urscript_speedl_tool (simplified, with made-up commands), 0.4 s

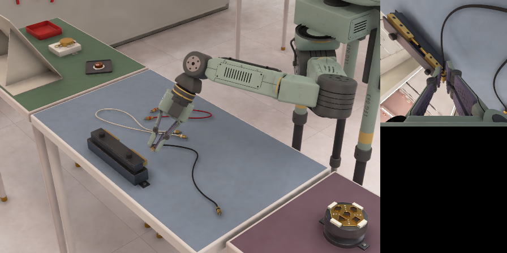R -113 856 1243, -51 82 -28, 86 49 -14, 9. Base. Camera 938, -1 54 84, 100 2 0

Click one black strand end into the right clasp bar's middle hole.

speedl(in_tool([0.214, -0.155, 0.004, -0.18, 0.52, 1.23]), a=5)
rq_move(254)
set_base([0.000, 0.000, 0.000])
